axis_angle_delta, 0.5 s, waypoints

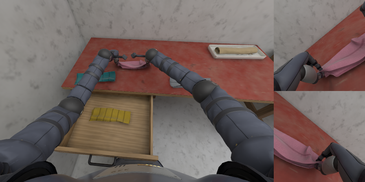R 755 -77 840, 19 -2 -98, 98 -8 19, 0, tips 15 36 125, 17 51 125, 7 45 63, -10 41 57, -22 41 51. L 766 144 844, 25 -2 -97, -97 8 -25, 0, tips 15 -36 125, 17 -53 126, 6 -45 63, -10 -43 56, -22 -42 51. Base. Head 0 54. Camera 123 0 1375, 58 0 -81, 0 -100 0

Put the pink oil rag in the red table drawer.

right position: -0.2 0.0 0.9; rotation: -0.45 -0.89 0.00 1.1; thumb: 0.3 2.8 -1.2; index: 0.5 -2.7 -1.4; middle: 0.0 0.0 0.0; ring: -0.1 0.1 -0.1; little: 0.1 -0.1 0.0
left position: 0.1 0.0 0.8; rotation: -0.07 1.00 0.05 0.7; thumb: 0.3 -2.7 -1.2; index: 0.4 2.6 -1.3; middle: 0.0 0.0 0.0; ring: 0.0 0.0 0.0; little: 0.0 0.0 0.0
base: 0.0 0.0 0.0
head: -0.1 0.0
